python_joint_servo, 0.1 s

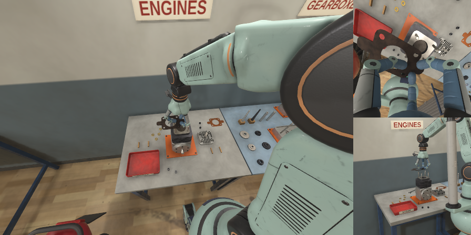R joints -19 8 109 -2 58 111, 396 138 293, -1 1 -100, -2 -100 -1, 23, tips 0 -20 132, 17 9 132, -16 9 132. Torso joints 296. Base. Head -8 50. Camera 47 199 744, 64 -9 -77, -14 -99 0
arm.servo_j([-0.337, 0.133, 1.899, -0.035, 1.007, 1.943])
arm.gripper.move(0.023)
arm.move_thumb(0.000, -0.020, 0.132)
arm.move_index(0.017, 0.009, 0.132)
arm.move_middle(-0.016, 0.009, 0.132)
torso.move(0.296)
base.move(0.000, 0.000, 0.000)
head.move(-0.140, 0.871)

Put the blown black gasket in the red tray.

arm.servo_j([-0.462, 0.145, 1.913, -0.045, 0.979, 2.075])
arm.gripper.move(0.008)
arm.move_thumb(0.000, -0.019, 0.131)
arm.move_index(0.013, 0.008, 0.130)
arm.move_middle(-0.013, 0.007, 0.130)
